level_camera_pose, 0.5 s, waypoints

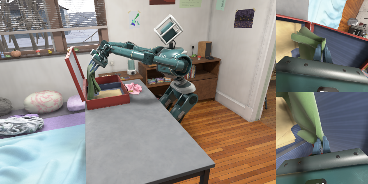R -423 374 1476, -65 74 -18, -71 -68 -21, 7. L -362 374 1273, -65 74 -18, -71 -68 -20, 8. Base. Camera 666, -2 40 92, 100 5 0
R394593619435574482429432479007 L410593568435574482429432480008 B500500500

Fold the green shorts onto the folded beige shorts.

R391595618432571481432430480004 L406595567432571481432430481006
